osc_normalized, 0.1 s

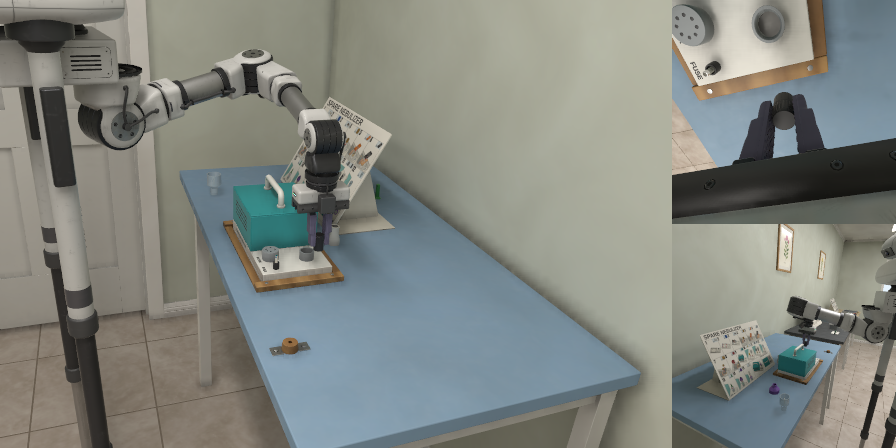R 577 -297 950, 1 0 -100, 98 -18 1, 19. Base. Camera -15 -1252 1490, 50 76 -41, 85 -53 7

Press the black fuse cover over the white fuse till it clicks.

[-0.106, 0.080, -0.017, 0.000, 0.000, 0.000, 0.99, 0.000, 0.000, 0.000]
